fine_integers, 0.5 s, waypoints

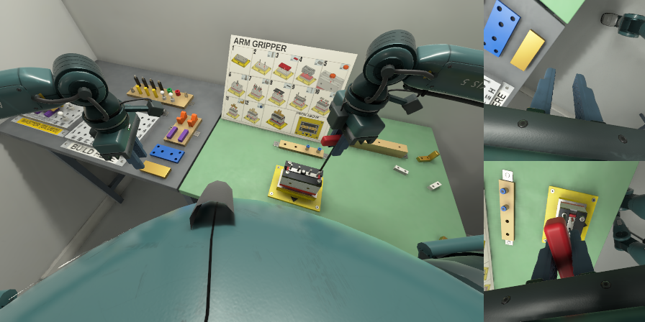R 367 -262 205, -1 -1 -100, -100 0 1, 17. L 399 210 181, 0 0 -100, -100 -1 0, 24. Base. Head -6 55. Camera 102 -8 561, 57 -6 -82, -11 -99 0
36696,-26152,20471,22115,-22154,45,1681,39903,21048,18138,-22269,22132,37,2408,0,0,0,-1079,9583

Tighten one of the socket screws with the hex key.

36676,-26136,21013,30279,-8083,112,0,39873,21060,18162,-22267,22129,30,2408,6,-15,-2,-1079,9572
